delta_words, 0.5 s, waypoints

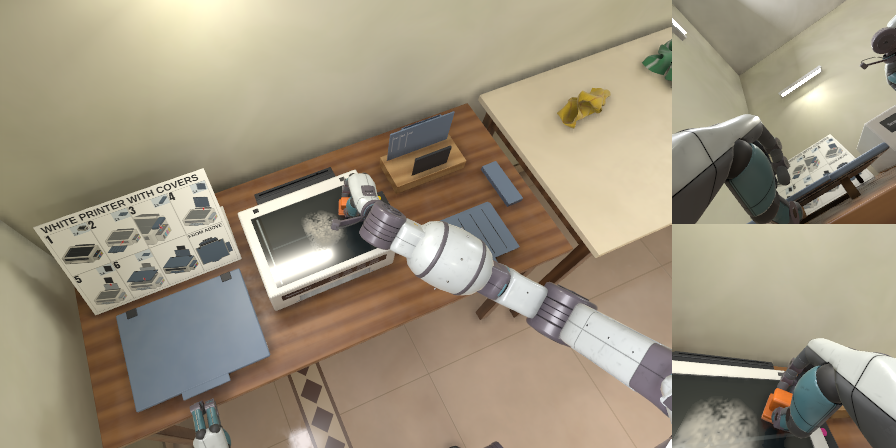R 17 1097 631, -25 94 23, 4 -22 97, 25, tips 22 34 153, 30 79 155, 6 79 155. L -327 1177 138, -37 27 89, 10 96 -24, 16, tips 21 -9 153, 29 -44 130, 7 -47 128. Base. Camera 1251, -1 89 46, 100 1 0

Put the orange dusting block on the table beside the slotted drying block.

R left 9 up 18 near 2 ccw 2 close 18t504537486i500475490m501487494 L right 0 open 1t500500500i500500500m500500500 B500500500
